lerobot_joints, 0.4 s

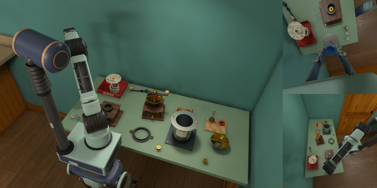R joints -43 30 -3 81 -2 72 131, 446 333 307, -1 -8 -100, -100 1 1, 38. Torso joints 415. Base. Camera -604 -461 1274, 69 24 -68, 33 -94 1
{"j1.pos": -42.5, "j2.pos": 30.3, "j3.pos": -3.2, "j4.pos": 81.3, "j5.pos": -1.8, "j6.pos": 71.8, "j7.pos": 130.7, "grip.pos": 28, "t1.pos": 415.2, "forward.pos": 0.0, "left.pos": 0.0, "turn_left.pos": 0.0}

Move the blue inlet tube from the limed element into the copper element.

{"j1.pos": -42.6, "j2.pos": 30.7, "j3.pos": -3.2, "j4.pos": 82.1, "j5.pos": -1.8, "j6.pos": 70.6, "j7.pos": 130.8, "grip.pos": 23, "t1.pos": 415.3, "forward.pos": -0.1, "left.pos": -0.1, "turn_left.pos": 0.0}
